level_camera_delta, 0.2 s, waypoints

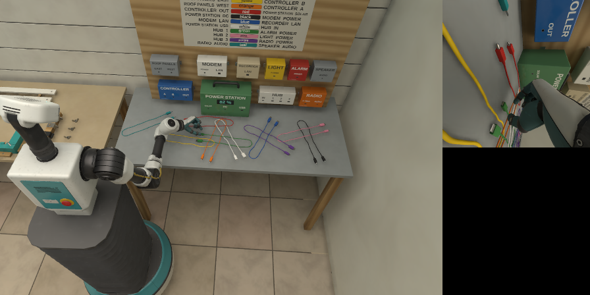R -104 1313 1107, 75 65 -11, 18 -3 98, 13, tips 15 27 124, 15 66 125, 6 44 75, -10 40 66, -22 39 59. Base. Camera 2168, 1 80 60, 100 -1 0

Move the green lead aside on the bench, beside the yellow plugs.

R501515503501501499499t500500500i500500500m500500500r500500500l500500500 B500500500
